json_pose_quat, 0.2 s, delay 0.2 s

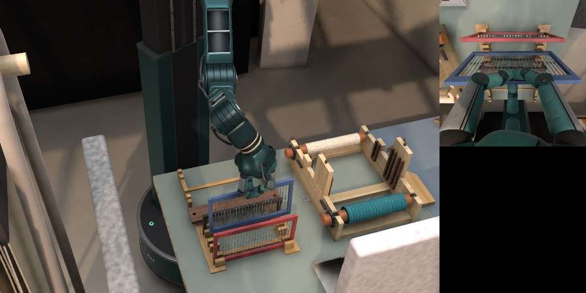R 530 -265 213, 1 0 -100, -81 -58 0, 3, tips 0 -7 151, 6 3 151, -14 8 153. Base. Camera 1128 -937 1238, -53 49 -70, 67 75 2
{"arm": {"position": [0.530, -0.265, 0.213], "rotation": [0.000, -0.890, 0.457, -0.004], "gripper": 0.003, "thumb": [0.000, -0.007, 0.151], "index": [0.006, 0.003, 0.151], "middle": [-0.014, 0.008, 0.153]}, "base": [0.000, 0.000, 0.000]}

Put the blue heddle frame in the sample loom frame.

{"arm": {"position": [0.530, -0.265, 0.217], "rotation": [0.000, -0.890, 0.456, -0.003], "gripper": 0.001, "thumb": [0.000, 0.006, 0.144], "index": [-0.012, -0.006, 0.139], "middle": [0.007, -0.004, 0.140]}}
